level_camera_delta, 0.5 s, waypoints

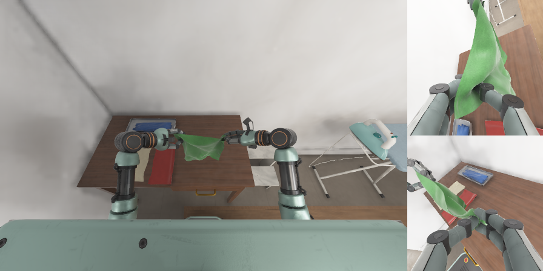R 107 523 354, -68 60 42, 66 26 70, 0, tips 0 -3 145, 12 7 148, -12 6 146. L -100 524 354, 63 61 48, 0 62 -78, 0, tips 0 4 146, 12 -3 147, -12 -5 147. Base. Head 0 55. Camera 1693, 0 82 57, 100 0 0

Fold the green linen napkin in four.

R503503499528478478500t500512494i500488494m500491496 L497503499501498501500t500485492i500513494m500514494 B500500500 E500500
